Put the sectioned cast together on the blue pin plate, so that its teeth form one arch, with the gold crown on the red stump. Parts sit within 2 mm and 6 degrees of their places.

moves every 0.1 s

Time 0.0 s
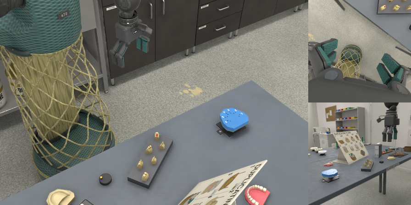C544 R477689502500600499433500426112e389549517

hold
B504500500
B514500500
B528500500
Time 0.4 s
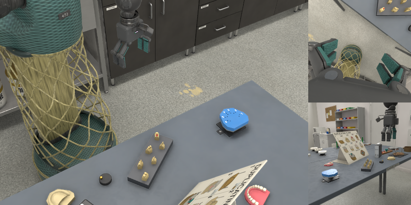C544 R479688500501600499433500425112e391549515

B540500500
B548500500
B553500500
B555500500
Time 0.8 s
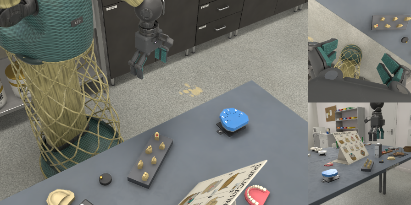C544 R496689485500600499433500425112e406549501

B551500500
B544500500
B535500500
B521500500
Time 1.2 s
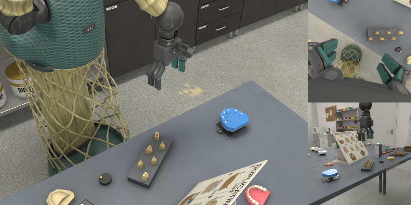C544 R509689473500600500433500426112e421549489

hold
hold
hold
hold
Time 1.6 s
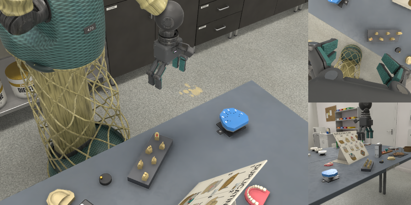C544 R509689473500600499433500425112e422549487

hold
hold
hold
hold
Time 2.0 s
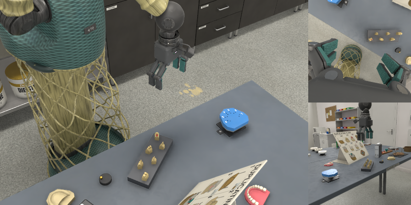C544 R509689473500600499433500425112e422549487

hold
hold
R499505497500498499460
R497509493499495499460
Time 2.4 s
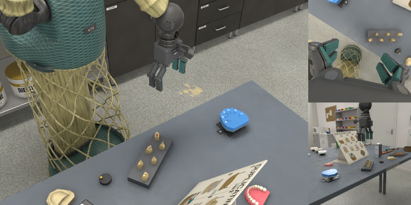C544 R509690472501600499435500424100e422549487

R497512491498491498460
R498513491497487496460
R497515491497484495460
R496515490498482496469
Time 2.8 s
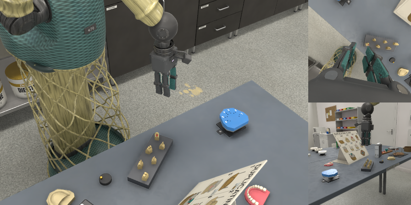C544 R508696468507600496452500412024e422551482

R496516489499482497500
R496517489499482498500
R496517490499482498500
R496516491499482498500
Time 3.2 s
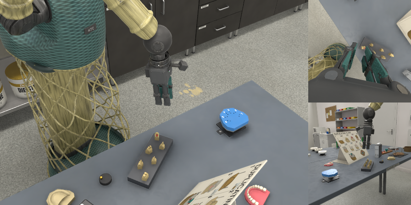C544 R506704463511599498478500402025e420556471

R495516491500481498500
R494516490500481498500
R494516489500482497500e489517469
R495515489500483496500e487518469
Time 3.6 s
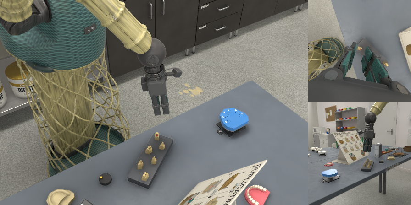C544 R503711458515599501506500400025e416562459

R494515490500482495500e484519468
R494515491501482494500
R493514491502484493500
R493513490503484492500
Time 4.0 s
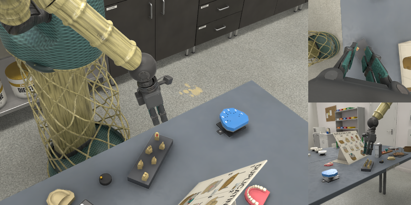C544 R501717454522597508532500405025e408571444

R493512490503484490500
R493512490504485489500
R493511490506486489500
R494511490507487490500
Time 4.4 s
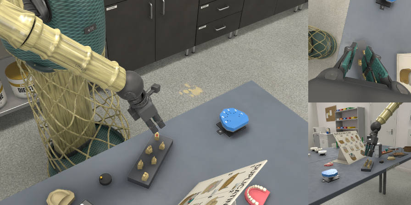C544 R498723450534592521552500415025e390588425

R494512490507487489500
R494511492508487489500
R494509493508489490500
R495509493507491491500
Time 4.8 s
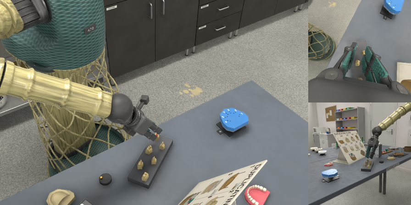C544 R495727446542583538567500426025e370615410

R497508495506493493500
R498507496504496496500
R499506498502498498500
R500505500501499499500
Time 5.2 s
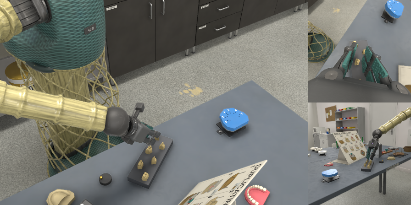C544 R494731444544578544571500430025e363628406

R500504501
hold
hold
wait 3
R501500501
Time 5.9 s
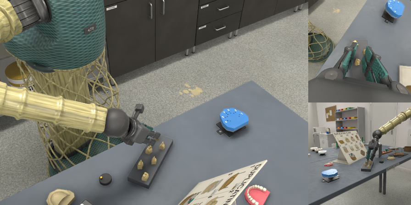C544 R494731444544578545571500430025e363629406

hold
hold
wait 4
R500503497
R500507493500499499500
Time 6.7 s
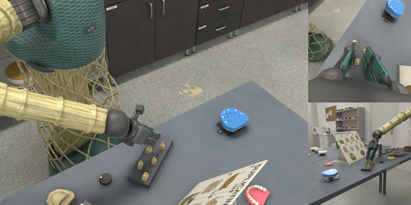C544 R494732443544578545571500430025e363629406

R500513494
R500518497500500500500
R500518499
R500514500
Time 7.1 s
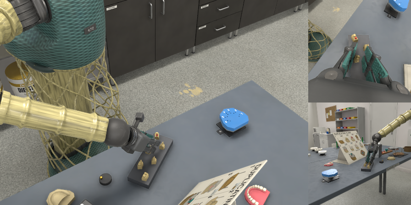C544 R494739442544578545572500430025e365634405

R500509501
R501505501
hold
R500501501
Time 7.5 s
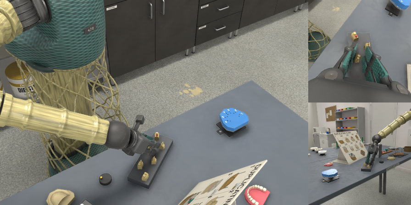C544 R494742442544578545572500430025e366635404

R500500501500500500486
hold
hold
hold
hold
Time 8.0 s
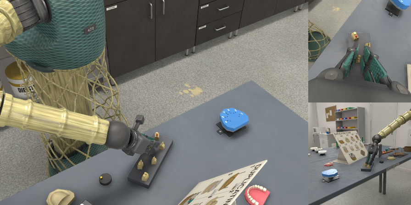C544 R494742442544578545572500430016e366635404

R500500501500500500494
hold
hold
hold
Re504493501
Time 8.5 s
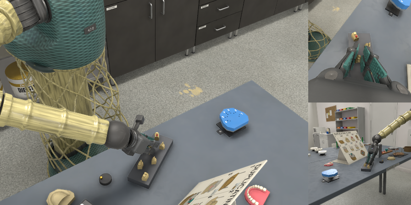C544 R494742442544578545572500430016e366635404

Re513481504
Re517474506
Re518474507
Re519475507
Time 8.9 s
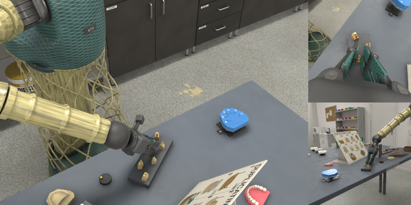C544 R494742442544578545572500430016e372626406

Re519477507
Re517480507
Re518480508
Re518480509
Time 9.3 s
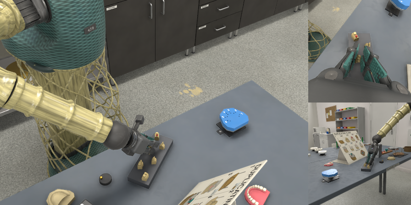C544 R494742442544578545572500430016e379616410

R501500501e519481509
Re519482509
Re518484509
Re517485509
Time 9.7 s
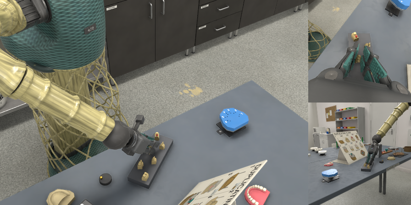C544 R494742442544578545572500430016e386609413

Re517485509
Re519485510
R500497501e513486509
R500492501e505489507
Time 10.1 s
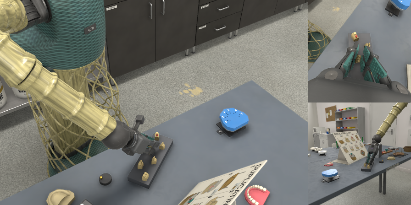C544 R494741442544578545572500430016e393602417

R501484501e499487507
R503477502500502500500e497482509
R513475507500506500500
R526476513500512500500
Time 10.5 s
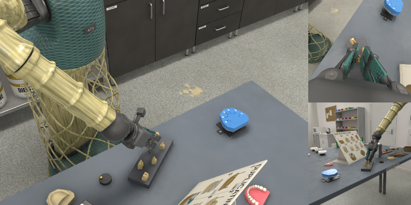C544 R496733443546578543569499427016e393595421

R536482518500516501500
R541490520500518500500
R542496520500519500500
R541498520500519499500
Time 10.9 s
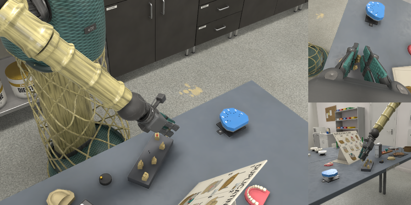C544 R513728451555578530548500412016e404591427

R541497520500519499500
R541497521500519500500
R542498521500519500500
R543498521500518500500e539502518
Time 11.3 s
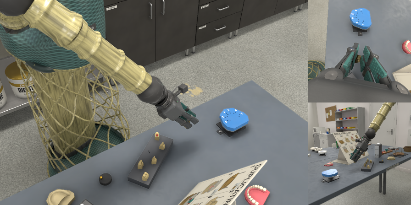C544 R531726460561578513521500402016e420590433

R542497520500518499500e539502520
R541497519500519499500e541501525
R541497520500519499500e543500531
R541498521499518500500e545498537
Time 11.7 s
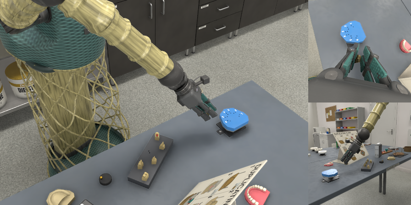C544 R549725468563578496494501400016e438590445

R542497521499518500500e546498542
R542497520500519500500e545498546
R540498519500518500500e541501546
R535500518500515500500e536503543
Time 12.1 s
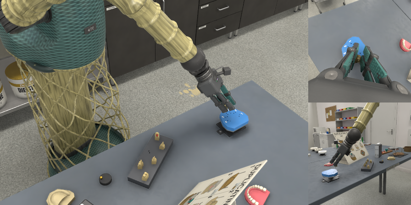C544 R567724477559578480467500406016e457589465

R527502514500511499500e528506532
R520504510499507499500e519508519
R512505505
R505505502500501500500
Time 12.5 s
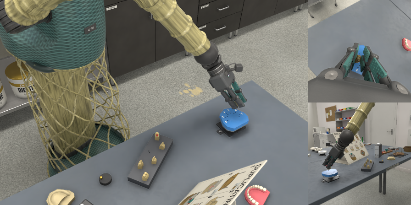C544 R577726482557578472456500410016e466592475

R501504500
hold
hold
R500500501
hold
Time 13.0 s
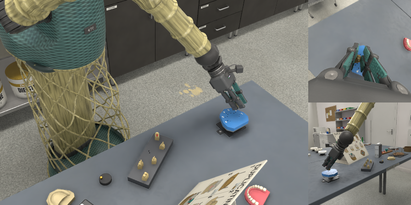C544 R577727482557578472456500410016e467593475

R500500500
R500500500
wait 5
R500501500
R502502501499500500500
R502503501
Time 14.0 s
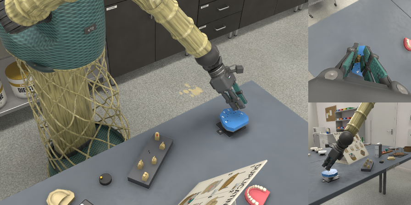C544 R577728482557577472456499410016e468593475

R501504501
R500505500
R500505500
R500505500
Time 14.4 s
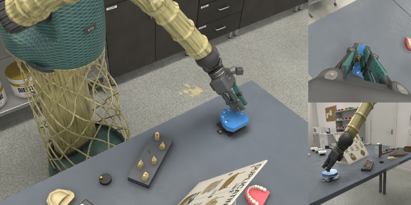C544 R578730482557577472456499410016e469595475

R500504500
R500503500
R499503500
R499503500
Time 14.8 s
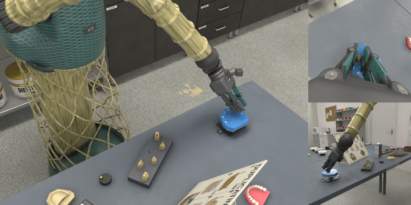C544 R577732482557577472456499410016e469596474

hold
hold
hold
R500503500
R500506500
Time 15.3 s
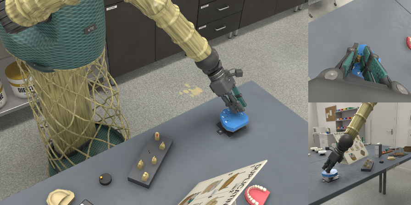C544 R578732482557577472456499410016e469597474

R500507500
R500507500
R500506500
hold
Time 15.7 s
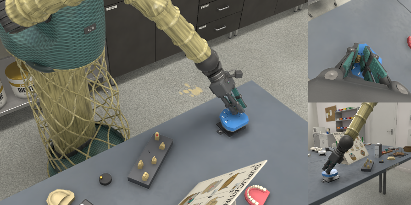C544 R578734482557577472456499410016e470598474

R500506500
hold
R500504500
R500503500
R500502500
hold
R500501500
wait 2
R500501500500500500510
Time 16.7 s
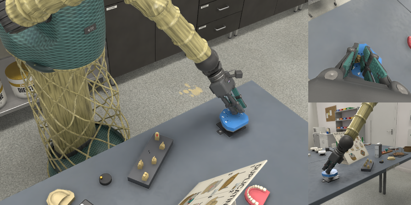C544 R578734482557577472456499410016e470598474

R500501500500500500507
R500500500
hold
hold
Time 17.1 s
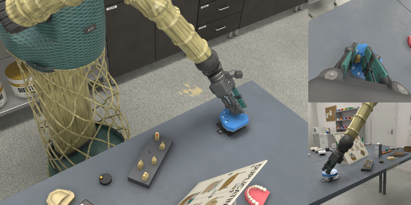C544 R578734482557577472456499410023e470598474

hold
hold
R500493501
R499486500
R497481498
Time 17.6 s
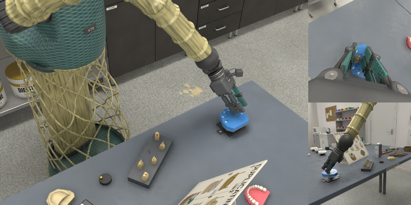C544 R577731482557577472456499410023e469595475

R493480495500498500500
R482484486500493501500e477485482
R472490477500488501500e468488467
R467496472501484501500e464491462
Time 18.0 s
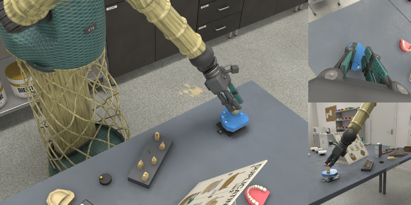C544 R570724476559578477465499406023e459589468

R467499473501482502500e464494463
R467500475501482502500e465495466
R467500475501482502500
R467500474501482502500
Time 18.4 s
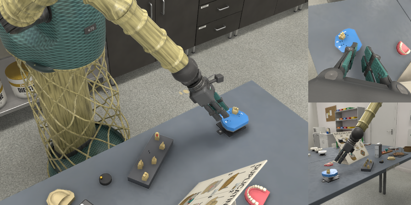C544 R556724465560579494492499400023e444586453

R467500474500481502500
R467500474500481502500
R468500475500482502500
R467501475500482502500
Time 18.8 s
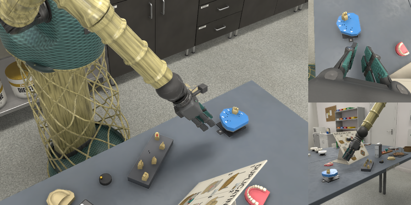C544 R543724455558581509516499401023e432584445

R467501475500482502500e481495492
R467500474499482502500e483495494
R468499475499482502500
R467500475499482502500
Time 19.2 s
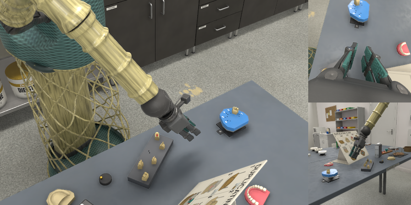C544 R528724444552582524542499409023e423583441

R466501474499481502500
R466501474499481502500
R468500474499482502500e489501493
R467499475498482502500e490502494
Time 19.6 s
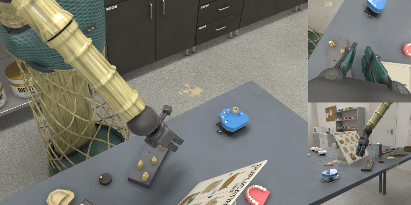C544 R511725431540584537568500427023e415584436

R468500475498482502500e489503493
R467502475498482502500e489506491
R468505475498482501500e491508490
R474512480499485501500e496512490
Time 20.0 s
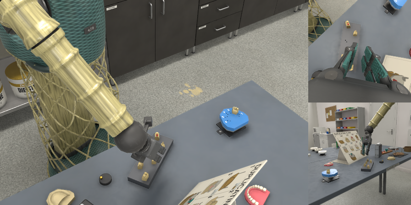C544 R496726420527586544586500448023e410586432

R482517485499489501500
R491517493499494501500
R497513497499497500500
R499509500
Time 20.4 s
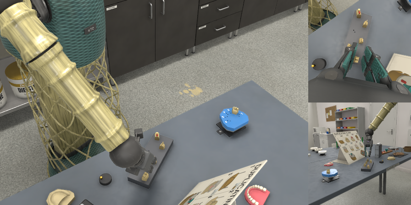C544 R491732416521586546591500458023e410592428

R500505501
R500503500
hold
hold
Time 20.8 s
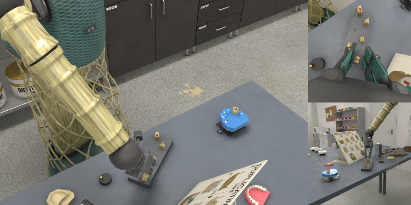C544 R491734415521586546591500458023e410593428

R501500501
hold
hold
hold
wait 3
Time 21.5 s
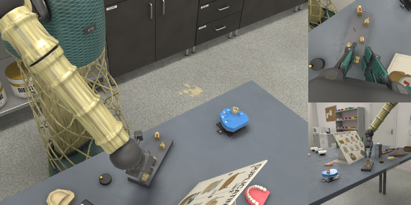C544 R491734416521587546591500458023e410593428

hold
R500505500
R499510499499500501500
R499514499
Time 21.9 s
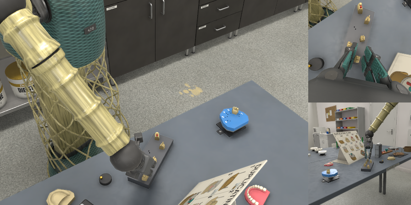C544 R491737415520587545591500458023e411594427

R500514500
R501510500
R501506500
R500503501
